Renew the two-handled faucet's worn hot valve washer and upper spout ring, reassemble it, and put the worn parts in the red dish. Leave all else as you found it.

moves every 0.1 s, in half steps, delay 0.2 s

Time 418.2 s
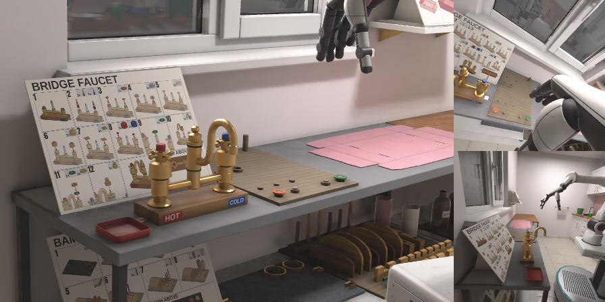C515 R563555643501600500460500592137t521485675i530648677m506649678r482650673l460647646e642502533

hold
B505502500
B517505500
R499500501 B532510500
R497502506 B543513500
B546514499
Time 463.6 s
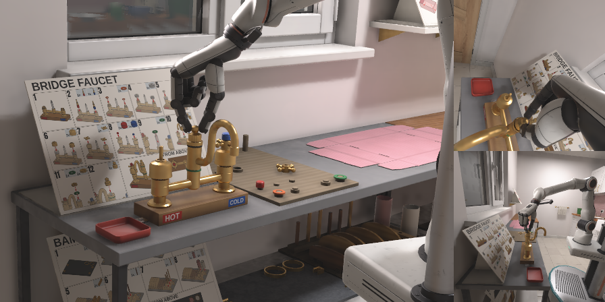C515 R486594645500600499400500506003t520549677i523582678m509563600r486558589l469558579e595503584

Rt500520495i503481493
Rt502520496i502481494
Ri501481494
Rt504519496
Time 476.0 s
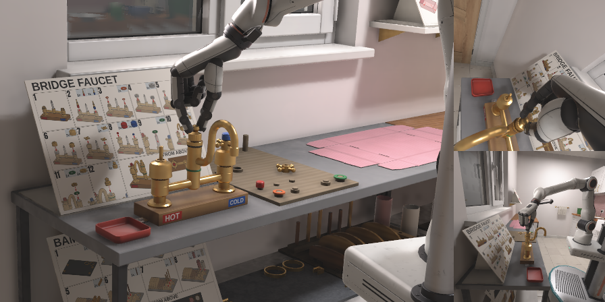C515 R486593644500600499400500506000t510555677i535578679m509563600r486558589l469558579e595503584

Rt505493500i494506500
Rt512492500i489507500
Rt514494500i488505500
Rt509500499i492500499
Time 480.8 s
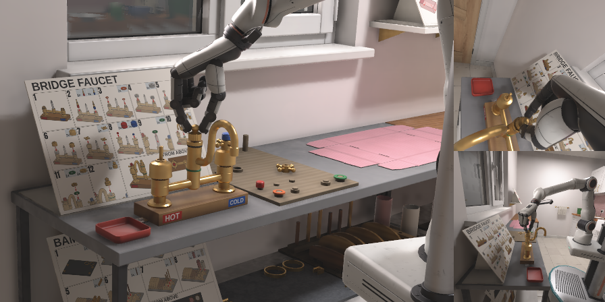C515 R486594645500600499400500506004t521548676i523583677m509563600r486558589l469558579e595503584

Rt499519495
Rt500520495i504482493
Rt500520495
Rt501521495i503481493
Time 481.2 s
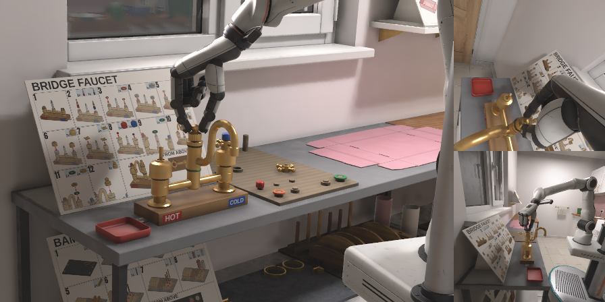C515 R486594645500600499400500506003t517549676i525582678m509563600r486558589l469558579e595503584

Rt502520496i501481494
Rt504520496i500480494
Rt507514498i499485496
Rt504508499i500490497
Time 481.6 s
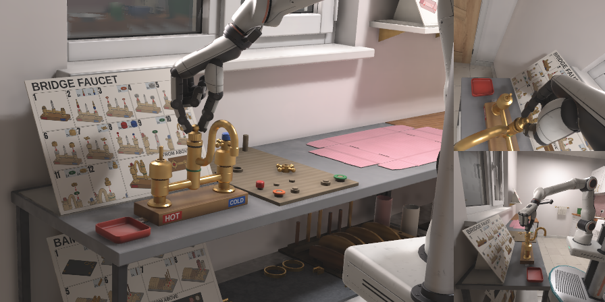C515 R486594644500600499400500506000t511554677i533580678m509563600r486558589l469558579e595503584

Rt497501499i502498498
Rt494498500i503501499
Rt498495500i500503500
Rt505492500i495506500
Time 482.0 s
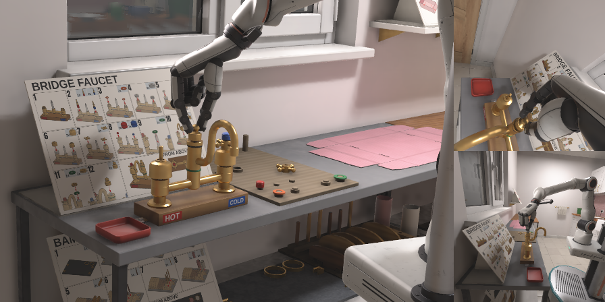C515 R486593645500600499400500506000t509555677i536578678m509563600r486558589l469558579e595503584

Rt512492500i489507500
Rt513494500i488506500
Rt498501500i501499500
Rt502500500i497501500m500499504r500500503l500499502
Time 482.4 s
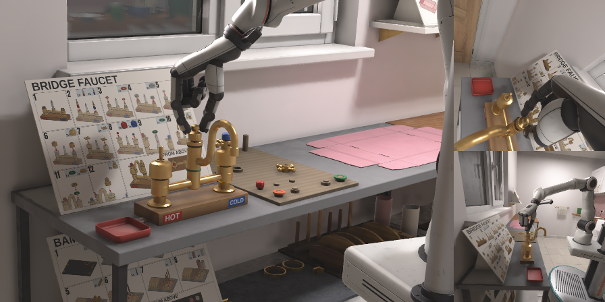C515 R486594645500600499400500506007t515547677i529585678m509563600r486558589l469558579e595503584

Rt504499500i496502500m499499506r500499504
Rr500500503l500500502
R503496500i497501500r500500502l500500502
R504494499
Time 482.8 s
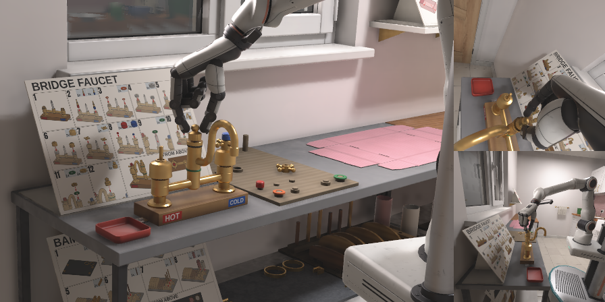C515 R486594645500600499400500506008t520545677i524587678m509562604r486557592l469557581e595503584

R504494499
Rl501499501
hold
Rl501499501
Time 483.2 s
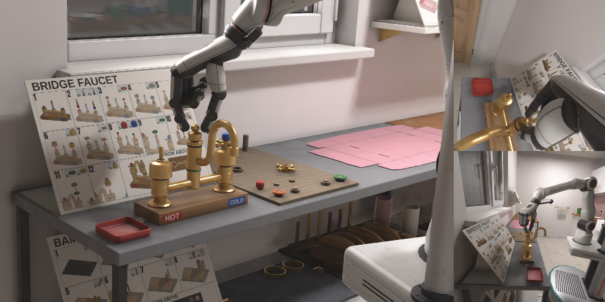C515 R486593645500600499400500506009t521545677i522588678m509562605r486558593l470556584e595502583

Rt500502500i500499500
Rt500506500i500495500
hold
Rt500502500i500494500
Rt500503499i500497499
R501498499t501507498i501494498m500500497r500500498l500500498
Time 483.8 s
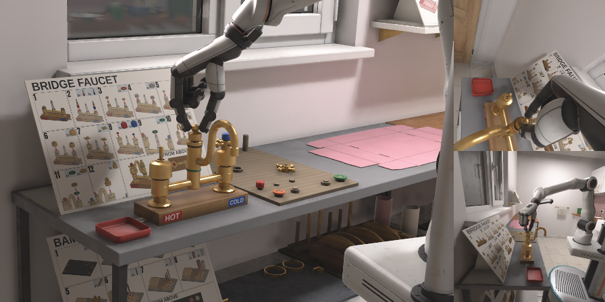C515 R486593645500600499400500506005t521548677i522584679m509562605r486557593l470555584e595502583

Rt501509497i501493497m500499495r500500496l501501496
Rm500500495r500500496
Rm500500495r500500496l501501496
Rm500500496r500500496l501501497
Rm500500496r500501496l500501497
